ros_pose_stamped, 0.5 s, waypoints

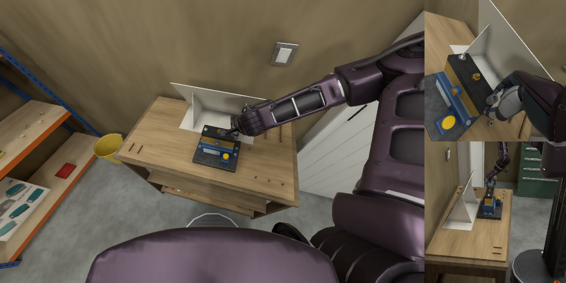R 456 -88 194, -1 0 -100, 99 10 -1, 18, tips 13 18 105, 13 61 105, 6 36 62, -8 34 55, -18 33 50. Base. Head 0 57. Camera 121 -3 653, 54 0 -84, 0 -100 0
pose: {position: {x: 0.4558, y: -0.0878, z: 0.1943}, orientation: {x: -0.670, y: -0.743, z: 0.006, w: 0.005}}
gripper: {position: 0.0185}
thumb: {thumb_x: 0.0126, thumb_y: 0.0175, thumb_z: 0.1046}
index: {index_x: 0.0128, index_y: 0.0611, index_z: 0.1054}
middle: {middle_x: 0.0055, middle_y: 0.0360, middle_z: 0.0621}
ring: {ring_x: -0.0083, ring_y: 0.0340, ring_z: 0.0552}
little: {little_x: -0.0182, little_y: 0.0331, little_z: 0.0496}
base: {forward: 0.0000, left: 0.0000, turn_left: 0.000}
head: {pan: 0.001, tilt: 0.997}

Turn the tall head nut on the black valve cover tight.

pose: {position: {x: 0.4563, y: -0.0893, z: 0.1949}, orientation: {x: -0.284, y: -0.959, z: 0.000, w: 0.002}}
gripper: {position: 0.0184}
thumb: {thumb_x: 0.0124, thumb_y: 0.0169, thumb_z: 0.1047}
index: {index_x: 0.0127, index_y: 0.0613, index_z: 0.1053}
middle: {middle_x: 0.0055, middle_y: 0.0361, middle_z: 0.0622}
ring: {ring_x: -0.0082, ring_y: 0.0344, ring_z: 0.0546}
little: {little_x: -0.0182, little_y: 0.0334, little_z: 0.0493}
base: {forward: 0.0000, left: 0.0001, turn_left: 0.000}
head: {pan: -0.001, tilt: 0.997}
